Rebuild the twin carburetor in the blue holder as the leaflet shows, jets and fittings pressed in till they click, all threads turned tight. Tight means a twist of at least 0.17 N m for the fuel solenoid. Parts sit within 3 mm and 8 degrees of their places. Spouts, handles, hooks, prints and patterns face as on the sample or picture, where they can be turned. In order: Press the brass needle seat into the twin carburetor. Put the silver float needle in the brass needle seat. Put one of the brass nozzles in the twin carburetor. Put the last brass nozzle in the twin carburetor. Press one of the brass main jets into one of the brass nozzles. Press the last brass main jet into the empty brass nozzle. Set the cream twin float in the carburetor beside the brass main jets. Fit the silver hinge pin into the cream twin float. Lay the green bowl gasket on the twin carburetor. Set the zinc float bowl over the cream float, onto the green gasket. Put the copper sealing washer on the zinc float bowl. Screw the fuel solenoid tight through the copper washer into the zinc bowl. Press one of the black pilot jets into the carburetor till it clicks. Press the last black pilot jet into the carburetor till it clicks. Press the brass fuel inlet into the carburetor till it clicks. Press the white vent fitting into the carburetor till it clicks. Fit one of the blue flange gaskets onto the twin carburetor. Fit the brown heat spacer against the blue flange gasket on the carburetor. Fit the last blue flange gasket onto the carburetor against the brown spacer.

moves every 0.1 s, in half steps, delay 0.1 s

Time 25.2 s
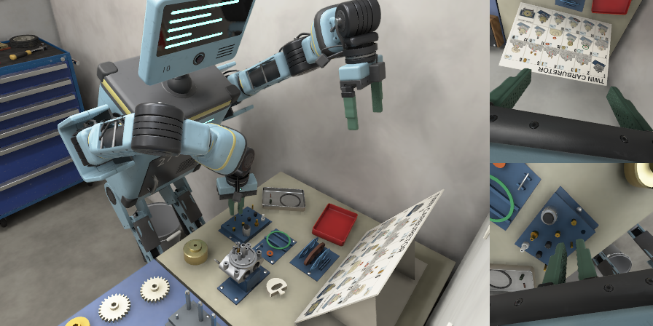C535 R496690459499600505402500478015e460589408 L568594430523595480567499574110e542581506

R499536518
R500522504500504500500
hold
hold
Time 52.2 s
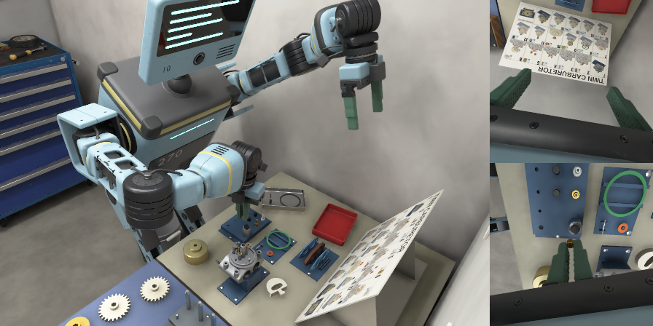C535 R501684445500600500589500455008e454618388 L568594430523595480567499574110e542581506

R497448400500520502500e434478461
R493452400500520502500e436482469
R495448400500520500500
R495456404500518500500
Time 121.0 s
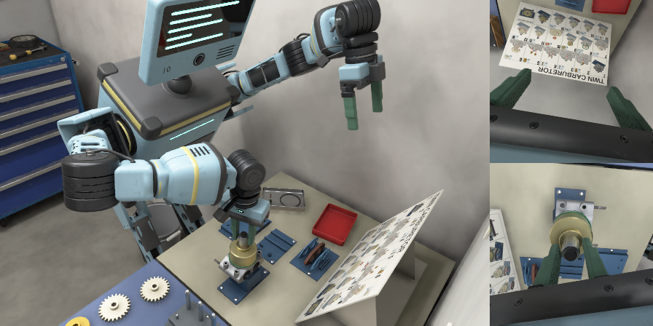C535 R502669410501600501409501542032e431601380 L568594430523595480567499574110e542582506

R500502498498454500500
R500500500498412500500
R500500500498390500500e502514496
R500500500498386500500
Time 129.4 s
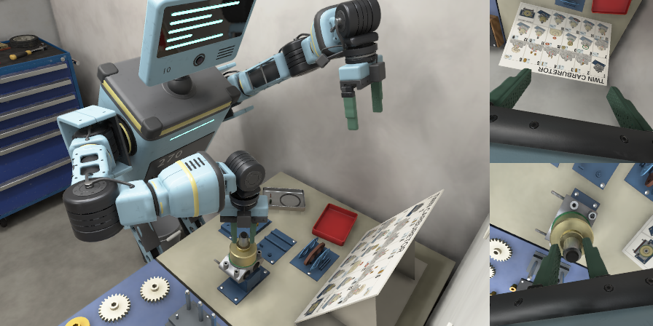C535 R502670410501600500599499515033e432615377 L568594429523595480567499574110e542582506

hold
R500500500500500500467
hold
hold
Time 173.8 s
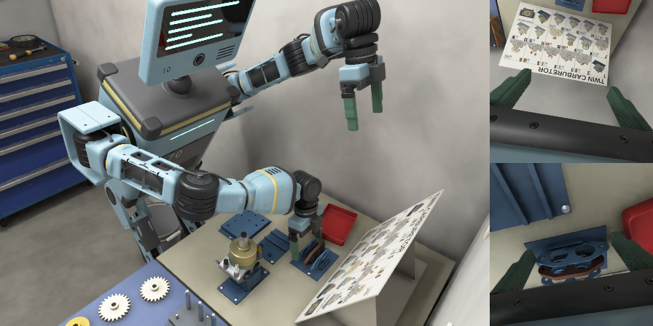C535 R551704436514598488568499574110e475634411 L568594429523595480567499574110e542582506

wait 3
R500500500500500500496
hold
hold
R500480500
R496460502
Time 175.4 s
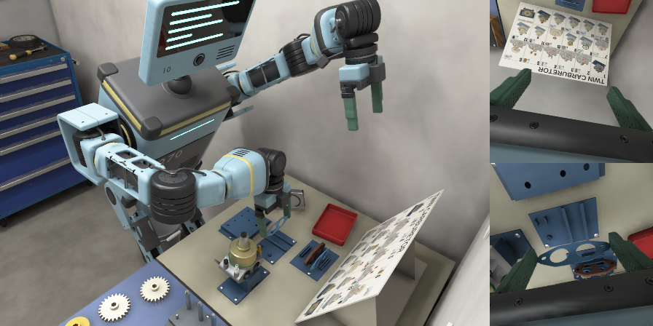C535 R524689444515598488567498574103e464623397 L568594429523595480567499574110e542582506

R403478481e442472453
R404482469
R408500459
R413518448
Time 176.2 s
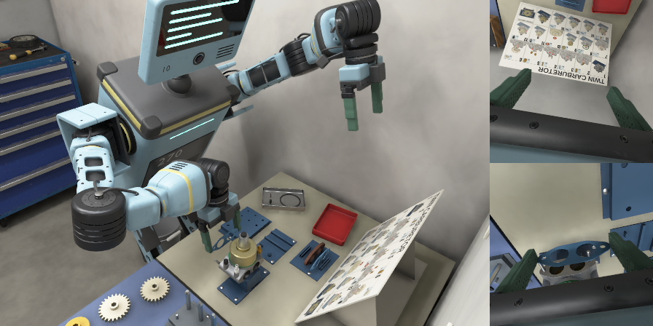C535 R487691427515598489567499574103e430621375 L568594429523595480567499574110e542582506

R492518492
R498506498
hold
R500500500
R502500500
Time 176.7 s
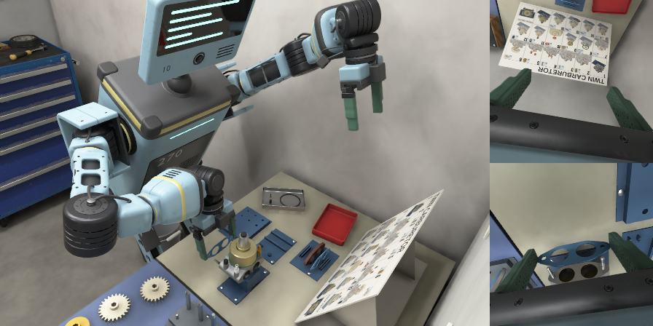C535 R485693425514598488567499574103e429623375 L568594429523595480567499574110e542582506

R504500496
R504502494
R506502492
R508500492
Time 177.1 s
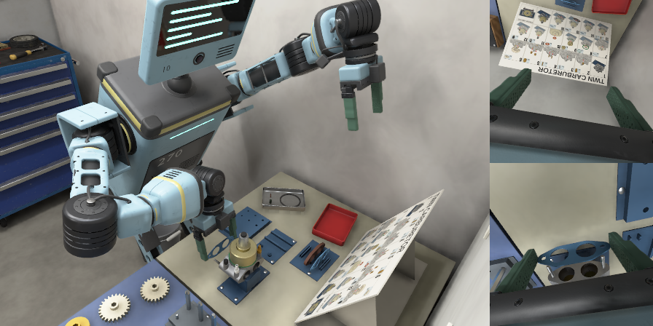C535 R486693425514598488567499574103e428623374 L568594429523595480567499574110e542582506

R508500492
R508500492
R508500494
R508500494
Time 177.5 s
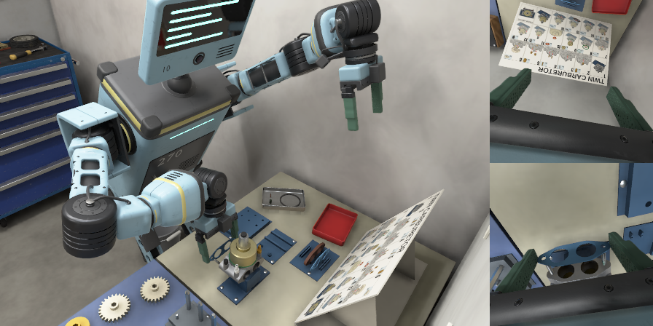C535 R488693423514598488567499574103e428623374 L568594429523595480567499574110e542582506

R510500493
R510500492
R508500492
R510500492e504492502
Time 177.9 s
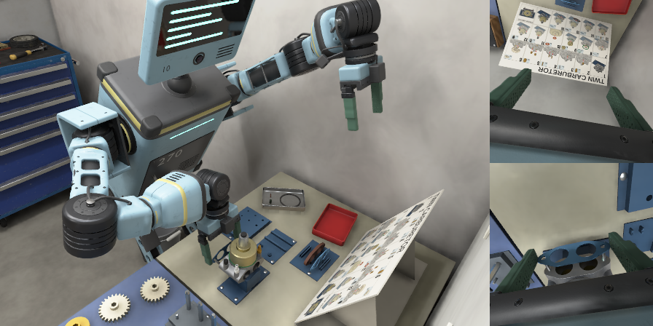C535 R490693421514598488567499574103e428623374 L568594429523595480567499574110e542582506

R508500492
R508500492
R510500492
R508500494
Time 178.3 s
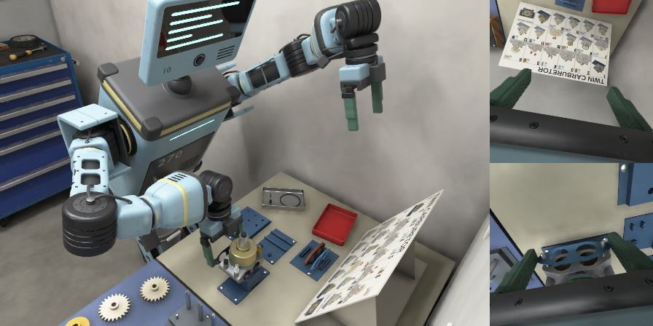C535 R491693420514598488567499574103e429622375 L568594429523595480567499574110e542582506

R508500494
R508500494500500500510
hold
hold
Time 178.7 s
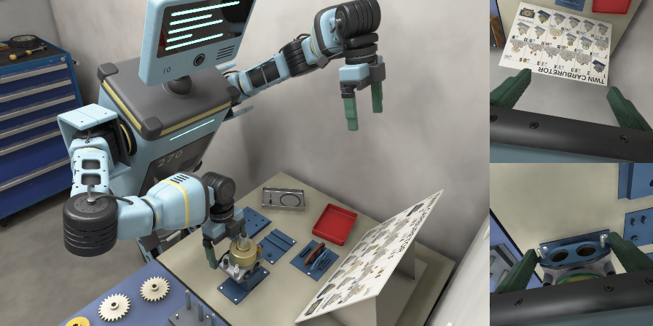C535 R493693418514598488567499574104e429622375 L568594429523595480567499574110e542582506

R500500500
hold
hold
hold
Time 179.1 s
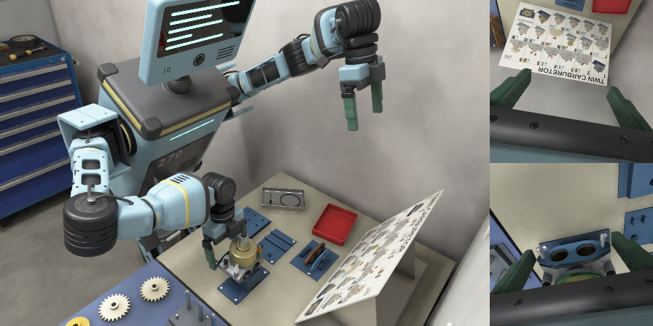C535 R493693418514598488567499574110e429622375 L568594429523595480567499574110e542582506

hold
hold
hold
R500478500
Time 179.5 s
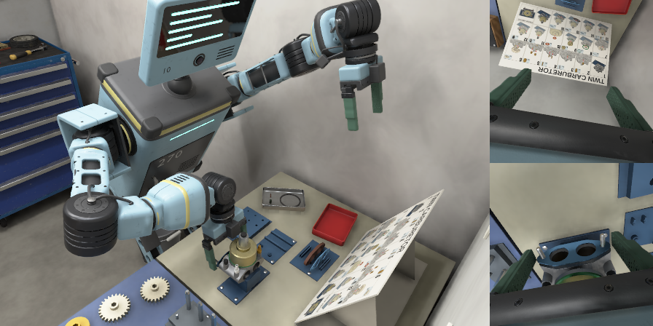C535 R493693418514598488567499574110e429622375 L568594429523595480567499574110e542582506

R500454502
R508436508
R517430517
R536426536
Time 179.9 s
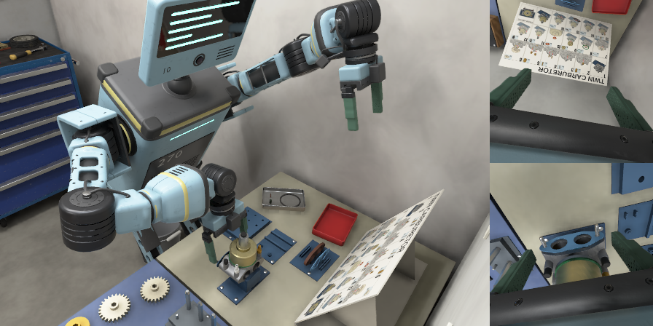C535 R494685419514598488567499574110e429618375 L568594429523595480567499574110e542582506

R553428551e562452535
R573454560
R589488560
R597520549
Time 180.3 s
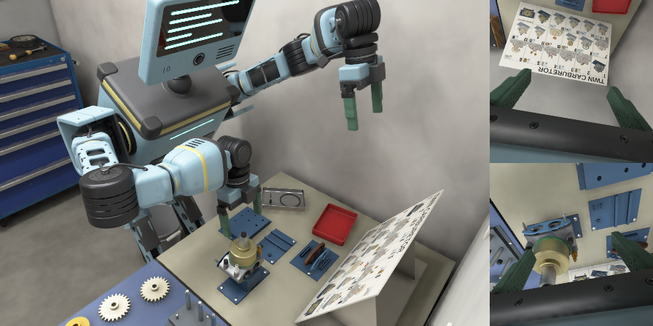C535 R507671430514598488567499574110e446610385 L568594430523595480567499574110e542582506

R600536533
R599548519
R601550509
R602548493
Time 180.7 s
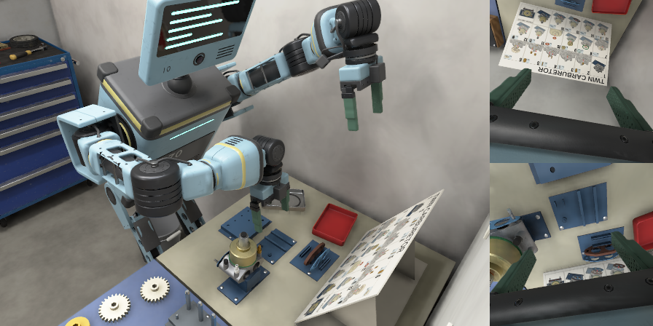C535 R526678437513598488568500574110e459615394 L568594429523595480567499574110e542582506

R603546481
R597544471
R584542468
R555542473
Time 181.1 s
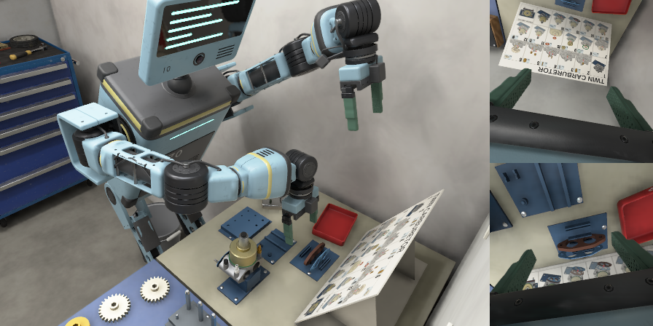C535 R547688434513599489568499574110e471623406 L568594429523595480567499574110e542582506

R527540485
R508526492
hold
R500502498
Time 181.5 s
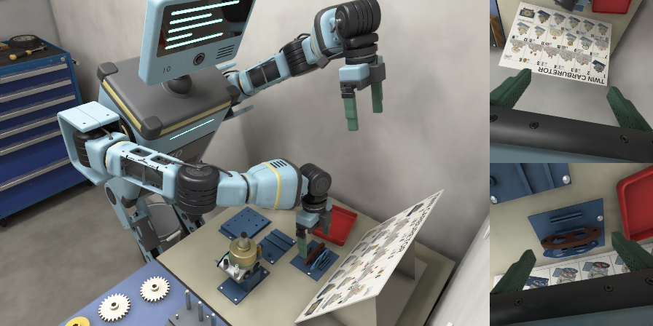C535 R555695431514598489567499574110e475629412 L568594429523595480567499574110e542582506

hold
R500504500
R500518500
R500536498
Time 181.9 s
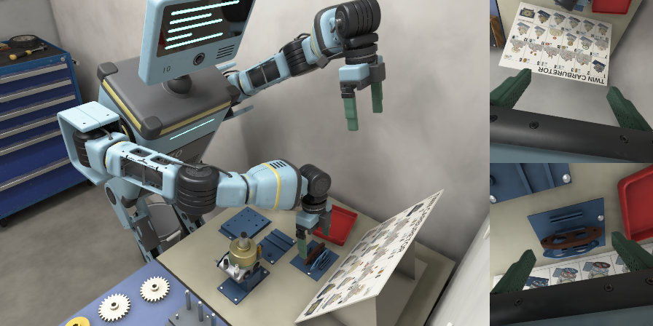C535 R555695431514598488567499574110e475629412 L568594429523595480567499574110e542582506

R500544498
R500540500
R500524502
hold
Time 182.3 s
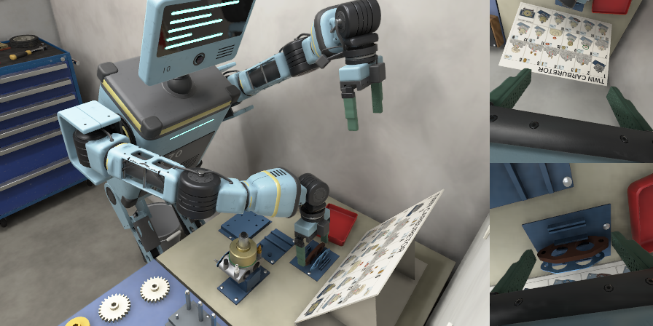C535 R554704430514598489567499574110e475634413 L568594429523595480567499574110e542582506

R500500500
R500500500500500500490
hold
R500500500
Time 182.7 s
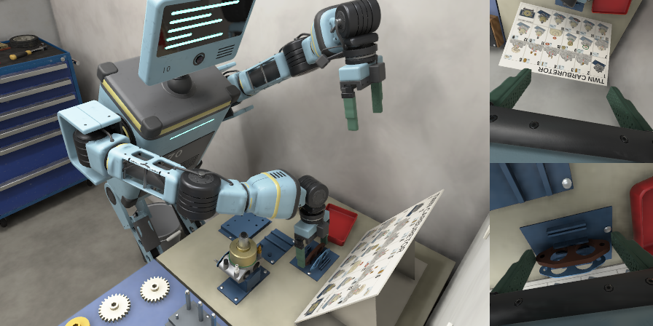C535 R555705431514598488567499574103e475634413 L568594429523595480567499574110e542582506

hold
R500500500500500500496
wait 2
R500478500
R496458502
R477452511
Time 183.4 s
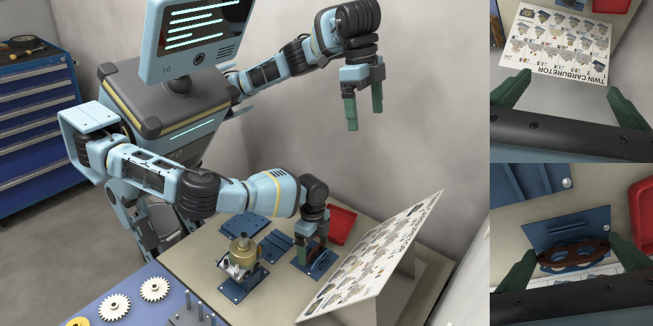C535 R554700431514598488567499574103e475632412 L568594429523595480567499574110e542582506

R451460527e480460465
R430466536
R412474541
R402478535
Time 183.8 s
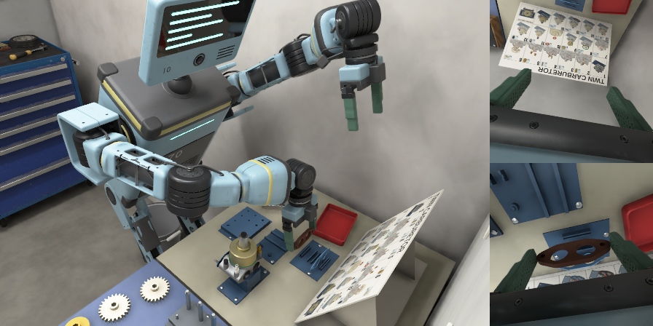C535 R543693437515598488567499574104e471626406 L568594429523595480567499574110e542582506

R397478527
R397474513
R396474501
R395476487
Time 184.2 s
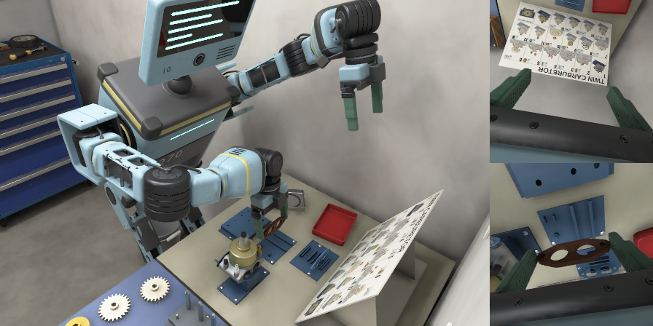C535 R519687441515598488567499574103e458618392 L568594429523595480567499574110e542582506

R397482477
R400496465
R406512455e419500450
R411524446e411506450
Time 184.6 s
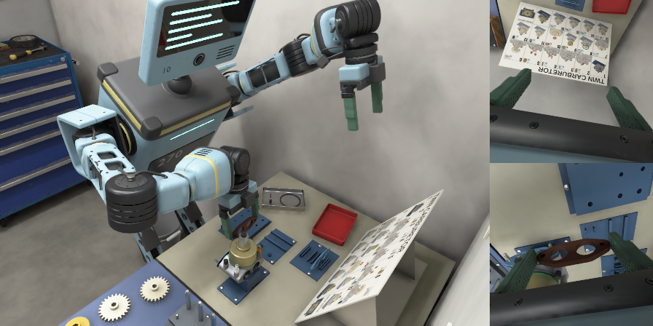C535 R500685436515598488567499574103e447616384 L568594429523595480567499574110e542582506

R423530446e416510460
R448534463e441516473
R473532479
R488522493
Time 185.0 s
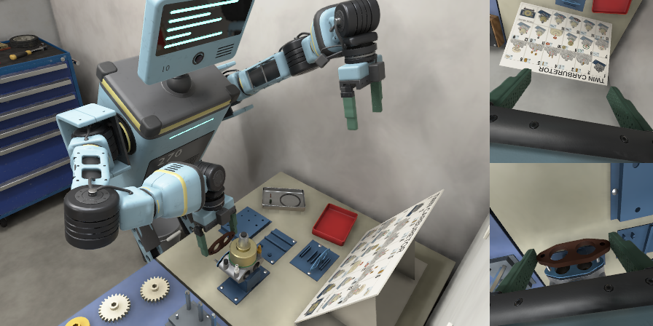C535 R485692426514598488567499574103e429619375 L568594429523595480568499574110e542581506

hold
R500500500
hold
R502500500
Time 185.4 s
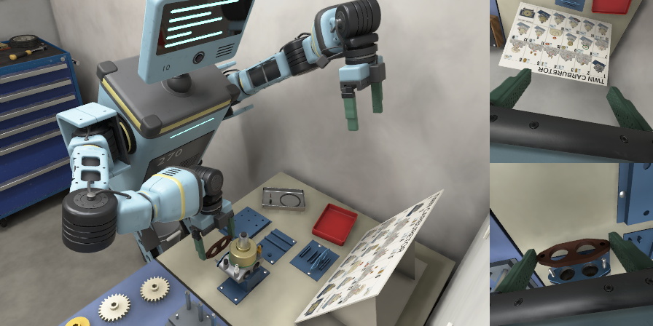C535 R485693426514598488567499574103e429620375 L568594429523595480567499574110e543581506

R504498498
R508496496
R508498494
R508500494
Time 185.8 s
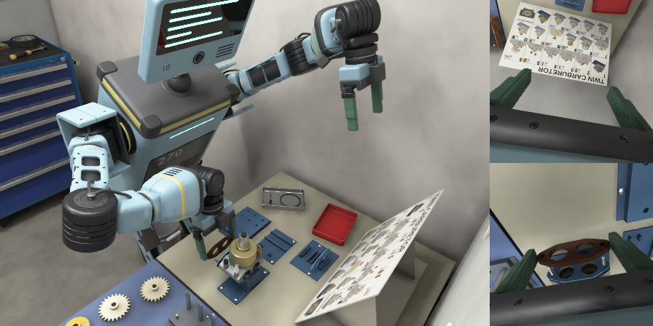C535 R486693425514598488567499574103e429620375 L568594429523595480567499574110e543581506

R508500492
R508500492
R508500494
R508500494
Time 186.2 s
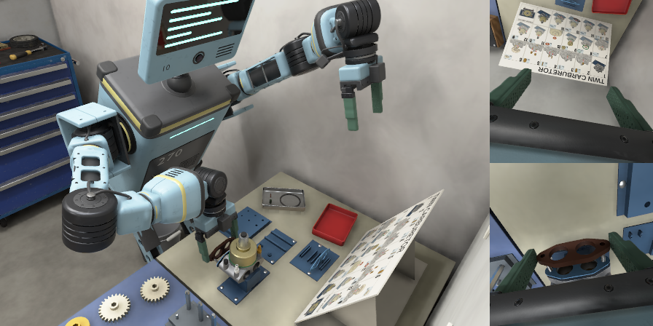C535 R487693423514598488567499574103e429620375 L568594429523595480567499574110e543581506

R510500492
R510500492
R508500494
R508500494
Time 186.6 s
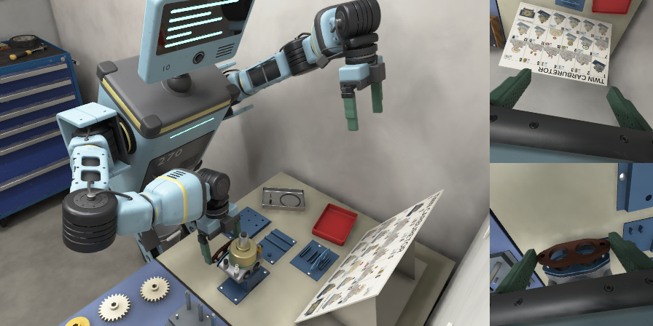C535 R489693422514598488567499574103e429620375 L568594429523595480567499574110e543581506

R508498492
R508498492
R508500492
R508500494
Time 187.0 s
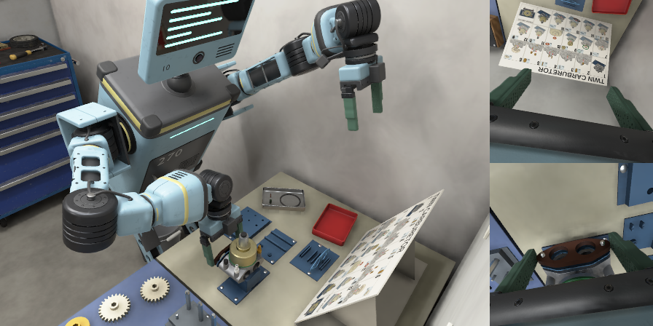C535 R491693420514598488567499574103e429620375 L568594429523595480567499574110e543581506

R508500494
R508500494500500502510
R506500496
R502500498500500500500
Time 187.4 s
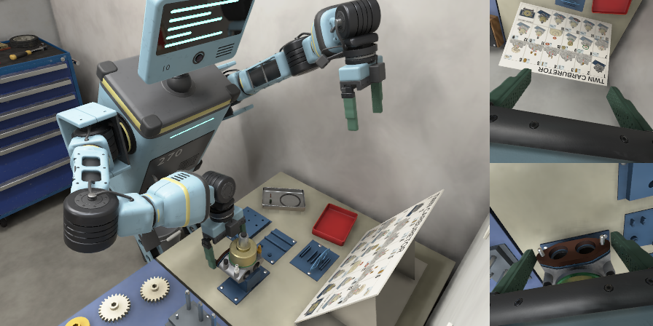C535 R493693419513598488567500574110e429620375 L568594429523595480567499574110e543581506

hold
hold
hold
R500478500
R502454500
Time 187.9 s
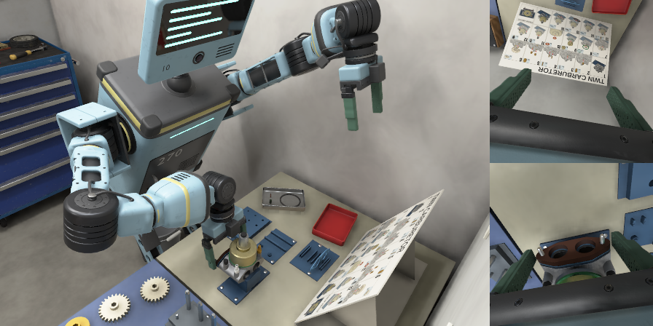C535 R493693419513598488567500574110e429620375 L568594429523595480567499574110e543581506

R516436491
R531432482e502462506
R555432471e517462513
R576436464e533470518
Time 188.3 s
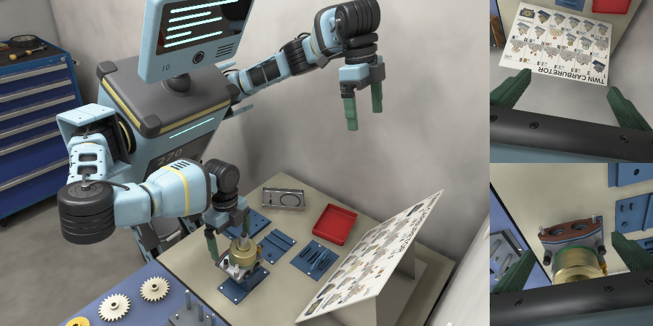C535 R497679416514598488567499574110e430612377 L568594429523595480567499574110e543581506

R594456465e551488523
R605480471500500498500e566498531
R607512487
R606534501
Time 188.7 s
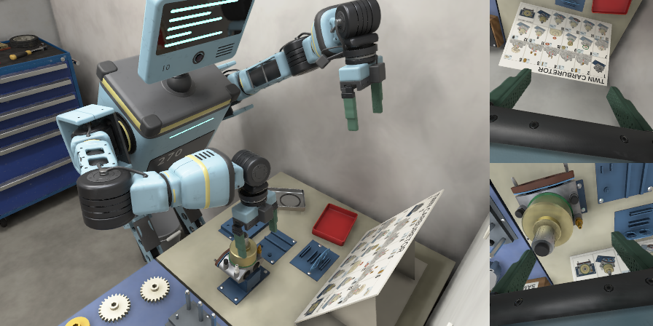C535 R518672409514598489567499574110e443611383 L568595429523595480567499574110e542582506

R603546515
R599552527
R596552539
R593550549
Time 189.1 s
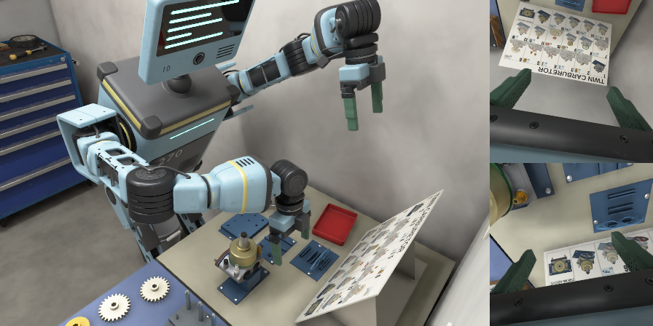C535 R537680412514598489567499574110e457617392 L568594429523595480567499574110e542582506

R585546556
R573544556
R548542540
R523540519
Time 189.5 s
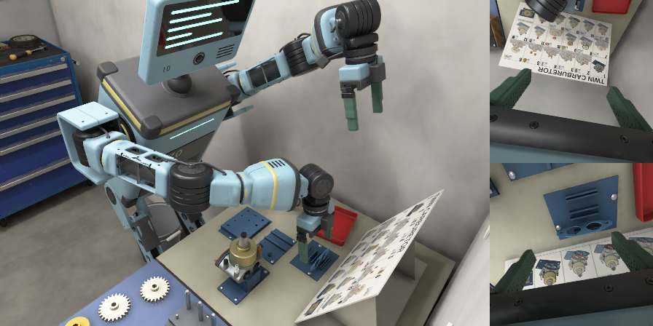C535 R556691424513598489567499574110e475627412 L568594429523595480567499574110e542582506

R506528504
hold
hold
hold
